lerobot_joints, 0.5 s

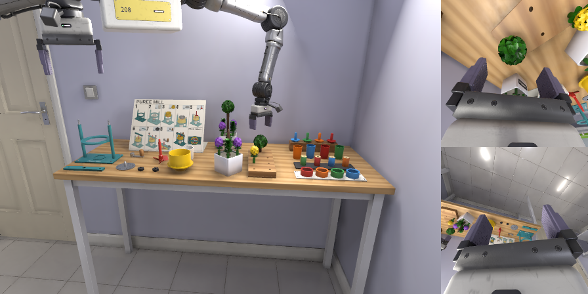R joints 61 43 -65 98 -110 97 -130, 534 -238 477, 0 0 -100, 0 -100 0, 94. L joints 33 78 -112 98 30 -22 -101, 139 514 173, 0 0 -100, 21 -98 0, 94. Torso joints 748. Base. Camera 1245 -190 503, -87 38 -32, 40 92 -1
{"right_j1.pos": 60.6, "right_j2.pos": 42.8, "right_j3.pos": -65.2, "right_j4.pos": 98.5, "right_j5.pos": -110.4, "right_j6.pos": 96.6, "right_j7.pos": -130.2, "right_grip.pos": 100, "left_j1.pos": 32.5, "left_j2.pos": 77.7, "left_j3.pos": -112.5, "left_j4.pos": 98.4, "left_j5.pos": 29.5, "left_j6.pos": -21.5, "left_j7.pos": -100.9, "left_grip.pos": 100, "t1.pos": 748.4, "forward.pos": 0.0, "left.pos": 0.0, "turn_left.pos": 0.0}

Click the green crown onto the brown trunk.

{"right_j1.pos": 60.6, "right_j2.pos": 42.8, "right_j3.pos": -65.2, "right_j4.pos": 98.5, "right_j5.pos": -110.4, "right_j6.pos": 96.6, "right_j7.pos": -130.2, "right_grip.pos": 100, "left_j1.pos": 29.8, "left_j2.pos": 74.3, "left_j3.pos": -111.7, "left_j4.pos": 92.7, "left_j5.pos": 28.8, "left_j6.pos": -18.6, "left_j7.pos": -97.3, "left_grip.pos": 100, "t1.pos": 748.5, "forward.pos": 0.0, "left.pos": -0.2, "turn_left.pos": 0.0}
